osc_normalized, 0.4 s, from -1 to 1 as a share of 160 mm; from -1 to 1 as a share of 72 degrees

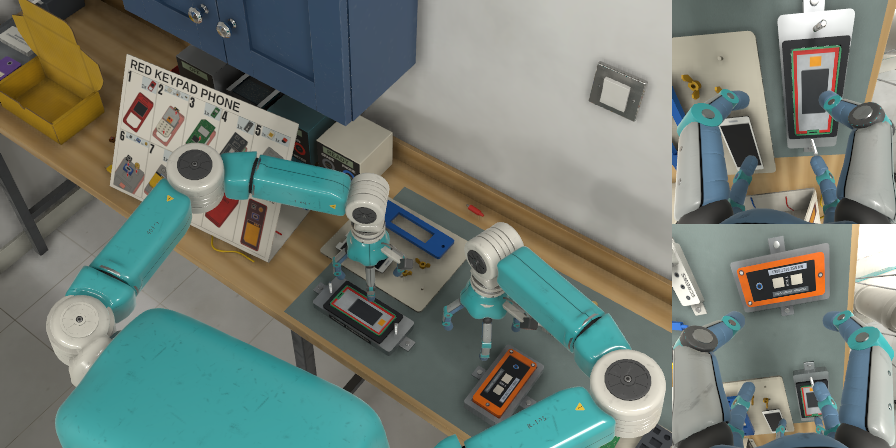R 444 -227 140, 0 0 -100, -43 90 0, 99, tips 0 -56 123, 56 0 123, 0 56 123, -56 0 123. L 489 15 85, 0 0 -100, -86 -51 -1, 90, tips 0 52 123, 51 0 123, 0 -51 123, -51 0 123. Base. Camera -355 -443 1426, 53 33 -78, 48 -88 -4

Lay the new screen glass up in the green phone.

[0.010, 0.000, -0.005, 0.000, 0.000, 0.000, -0.55, 0.000, 0.000, 0.000, 0.000, 0.000, 0.000, 0.000, 0.000, 0.000, 0.000, 0.000, 0.000, 0.009, 0.000, -0.005, 0.000, 0.003, 0.000, -0.43, 0.000, 0.000, 0.000, 0.000, 0.000, 0.000, 0.000, 0.000, 0.000, 0.000, 0.000, 0.000, 0.513, -0.018, 0.118]
